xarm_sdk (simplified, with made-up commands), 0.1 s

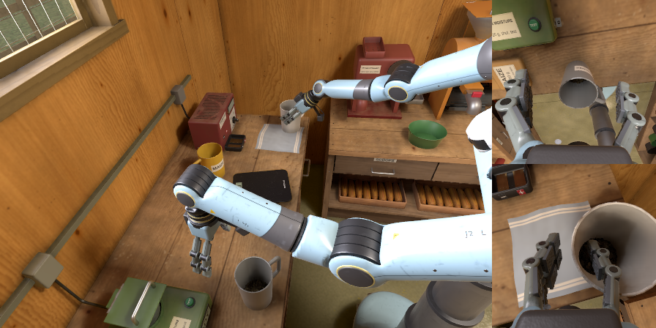R 679 -530 951, 69 -4 -73, -6 -100 0, 38. L 614 241 1072, 0 0 -100, 0 -100 0, 104. Camera 329 547 1704, 36 -65 -67, -91 -40 -10
right.set_servo_cartesian([679.0, -529.9, 951.2, -180.0, -43.4, -3.2])
right.set_gripper_position(312)
left.set_servo_cartesian([614.2, 240.8, 1071.9, -180.0, 0.0, 0.0])
left.set_gripper_position(850)

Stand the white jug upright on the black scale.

right.set_servo_cartesian([679.2, -530.0, 950.8, -180.0, -43.3, -3.3])
right.set_gripper_position(2)
left.set_servo_cartesian([614.1, 240.7, 1072.1, -180.0, 0.0, 0.0])
